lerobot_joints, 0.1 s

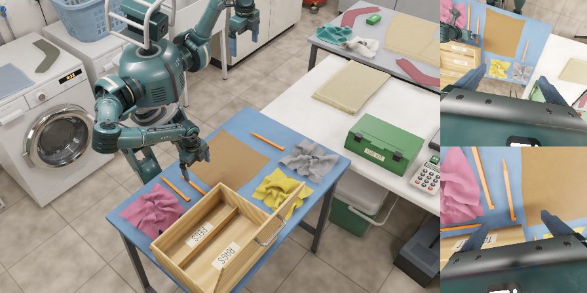R joints 112 38 -121 121 94 -64 76, 384 -132 936, 6 4 -100, -3 100 4, 110. L joints 161 20 -130 73 -29 108 -142, 385 158 1348, 0 0 -100, 0 100 0, 110. Torso joints 397. Base. Camera 1140 -798 2084, -48 51 -72, 75 66 -4
{"right_j1.pos": 112.0, "right_j2.pos": 38.0, "right_j3.pos": -120.6, "right_j4.pos": 121.0, "right_j5.pos": 94.1, "right_j6.pos": -64.3, "right_j7.pos": 76.3, "right_grip.pos": 100, "left_j1.pos": 161.0, "left_j2.pos": 20.4, "left_j3.pos": -129.5, "left_j4.pos": 72.7, "left_j5.pos": -29.1, "left_j6.pos": 107.9, "left_j7.pos": -141.9, "left_grip.pos": 100, "t1.pos": 396.7, "forward.pos": 0.0, "left.pos": 0.0, "turn_left.pos": 0.0}

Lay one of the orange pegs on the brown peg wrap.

{"right_j1.pos": 111.2, "right_j2.pos": 38.2, "right_j3.pos": -120.0, "right_j4.pos": 121.0, "right_j5.pos": 96.4, "right_j6.pos": -66.8, "right_j7.pos": 78.3, "right_grip.pos": 100, "left_j1.pos": 161.0, "left_j2.pos": 20.4, "left_j3.pos": -129.5, "left_j4.pos": 72.5, "left_j5.pos": -29.1, "left_j6.pos": 108.0, "left_j7.pos": -142.0, "left_grip.pos": 100, "t1.pos": 396.1, "forward.pos": -0.2, "left.pos": 0.0, "turn_left.pos": 0.0}
